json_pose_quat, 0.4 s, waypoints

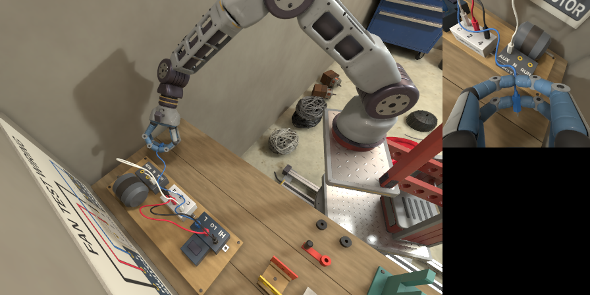R 944 255 84, 12 68 -73, 97 7 23, 0, tips 19 -8 132, 18 6 132, -18 13 130, -18 -12 130. Base. Camera 614 605 655, 18 -57 -80, -97 -24 -5
{"arm": {"position": [0.944, 0.255, 0.084], "rotation": [0.186, -0.602, -0.708, -0.319], "gripper": 0.000, "thumb": [0.019, -0.008, 0.132], "index": [0.018, 0.006, 0.132], "middle": [-0.018, 0.013, 0.130], "ring": [-0.018, -0.012, 0.130]}, "base": [0.000, 0.000, 0.000]}

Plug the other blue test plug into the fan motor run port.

{"arm": {"position": [0.956, 0.269, 0.097], "rotation": [0.265, -0.610, -0.614, -0.425], "thumb": [0.019, -0.002, 0.129], "index": [0.018, -0.002, 0.127], "middle": [-0.018, 0.009, 0.128], "ring": [-0.018, -0.008, 0.128]}}
